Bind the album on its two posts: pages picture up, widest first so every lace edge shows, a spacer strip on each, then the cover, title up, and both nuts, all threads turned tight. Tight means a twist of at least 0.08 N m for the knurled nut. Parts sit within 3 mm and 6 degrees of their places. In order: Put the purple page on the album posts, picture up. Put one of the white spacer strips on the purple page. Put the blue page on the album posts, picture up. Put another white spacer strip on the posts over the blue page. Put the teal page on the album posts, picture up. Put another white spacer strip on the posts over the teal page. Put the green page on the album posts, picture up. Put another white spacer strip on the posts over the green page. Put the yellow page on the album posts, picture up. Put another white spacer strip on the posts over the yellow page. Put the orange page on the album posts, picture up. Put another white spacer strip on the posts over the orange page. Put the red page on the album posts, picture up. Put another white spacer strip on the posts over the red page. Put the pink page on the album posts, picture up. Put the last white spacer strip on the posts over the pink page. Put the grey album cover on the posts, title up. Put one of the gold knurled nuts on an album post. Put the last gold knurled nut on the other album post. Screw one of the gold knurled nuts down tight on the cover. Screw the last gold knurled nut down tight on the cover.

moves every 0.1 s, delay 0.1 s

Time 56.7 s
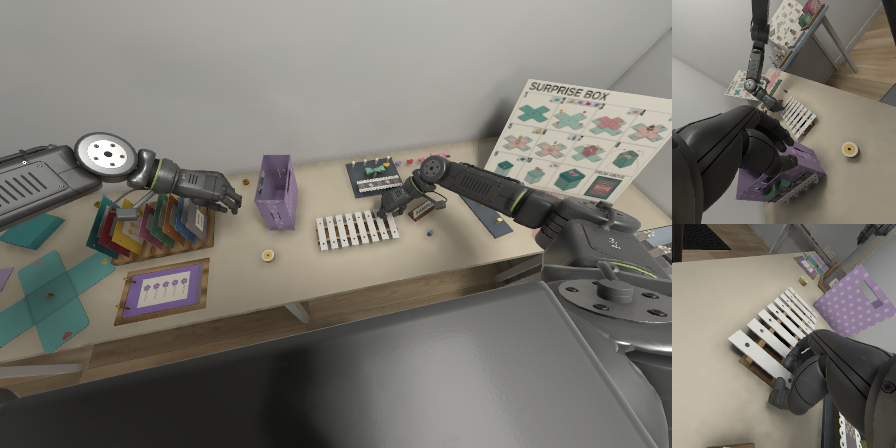C561 R542657342500600500402500481008t515524590i515553591m505537556r492534551l482533546e603588291 L440610318512598513401513496011t512473605i520449606m505449605r492466555l482467550e375554251 E488560

R482474491501500500500
R467472485502500501500t501509496m500501498r500501498
R455471480503500501500
R447470477504500501500
R443469475504500501500r500501499l500501499
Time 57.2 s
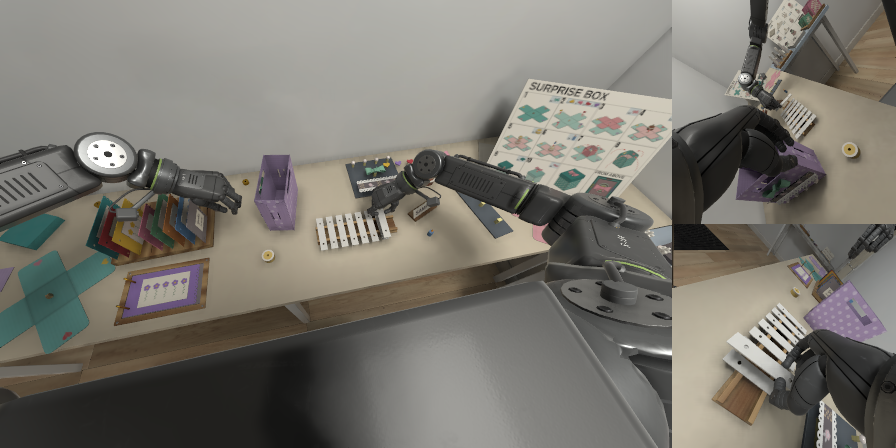C561 R531646337500600503402500481008t514525590i515553592m505537553r492534548l482534544e604586291 L440610318512598513401513496011t512473605i520449606m505449605r492466555l482467550e375554251 E488560

R442469474504499501500
R442469474504499501500e479503519
R442469474504499502500
R442470475504500502500
R442470475504500502500r500501499
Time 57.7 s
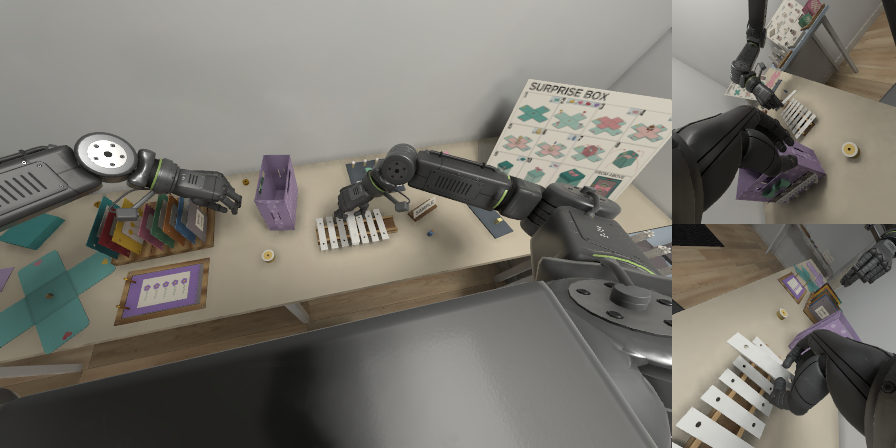C561 R508634327499600509402501480008t514525590i515553592m505538553r492535547l482535543e598587297 L440610318512598513401513496011t512473605i520449606m505449605r492466555l482467550e375554251 E488560

R444471475504500501500
R448472476503500501500
R456476480503500501500
R466481484
R477487489502500501500
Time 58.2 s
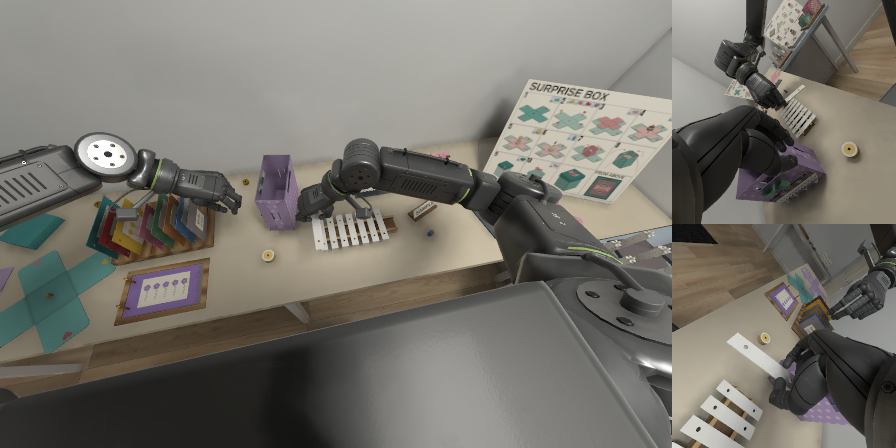C561 R486623319498599514402501480008t514525590i515553592m505538553r492536547l482535543e583589306 L440610318512598513401513496011t512473605i520449606m505449605r492466555l482467550e376554251 E488560

hold
hold
hold
hold
hold
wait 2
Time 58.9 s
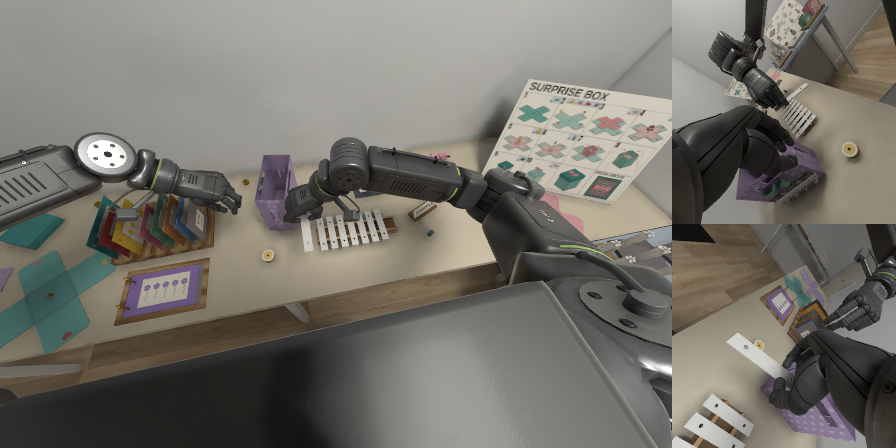C561 R482621317497599515402500480008t514525590i515553592m505538553r492536547l482535543e578590309 L440610318512598513401513496011t512473605i520449606m505449605r492466555l482467550e376554251 E488560

R502500500
hold
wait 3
B500502500
B500507500
B500514500
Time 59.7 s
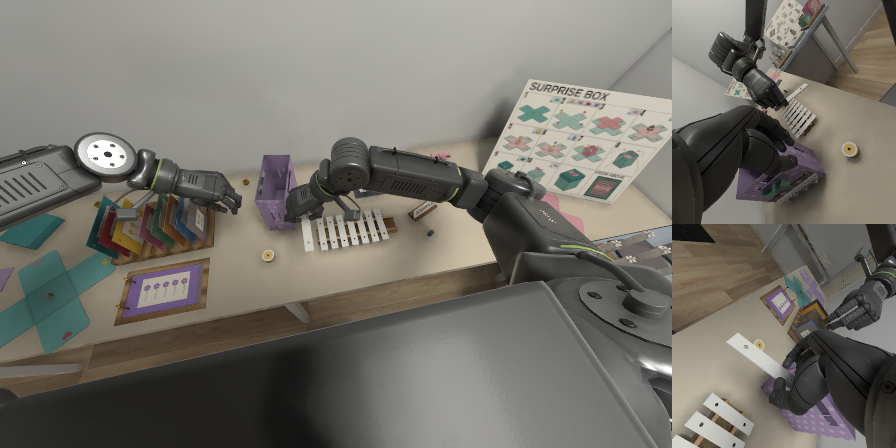C561 R482621317497599515402500480008t514525590i515553592m505538553r492536547l482535543e578590309 L440610318512598513401513496011t512473605i520449606m505449605r492466555l482467550e375554251 E488560

B499521500
B499529500
B499536500
B500542500
B499548501
